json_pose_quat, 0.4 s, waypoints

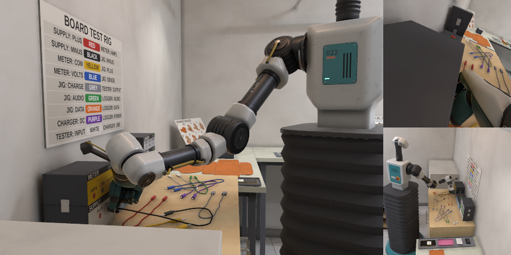R 466 -471 902, 14 -26 -95, -88 -48 0, 0, tips 17 35 106, 19 54 109, 6 45 62, -10 43 56, -22 41 51. Base. Camera 1016 215 1198, -79 -61 -8, -61 79 -1
{"arm": {"position": [0.466, -0.471, 0.902], "rotation": [0.077, 0.851, -0.503, 0.130], "gripper": 0.000, "thumb": [0.017, 0.035, 0.106], "index": [0.019, 0.054, 0.109], "middle": [0.006, 0.045, 0.062], "ring": [-0.010, 0.043, 0.056], "little": [-0.022, 0.041, 0.051]}, "base": [0.000, 0.000, 0.000]}

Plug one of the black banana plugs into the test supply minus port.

{"arm": {"position": [0.465, -0.472, 0.904], "rotation": [0.077, 0.851, -0.504, 0.130], "gripper": 0.009, "thumb": [0.017, 0.027, 0.108], "index": [0.018, 0.064, 0.108], "middle": [0.006, 0.044, 0.065], "ring": [-0.010, 0.042, 0.058], "little": [-0.022, 0.040, 0.052]}}
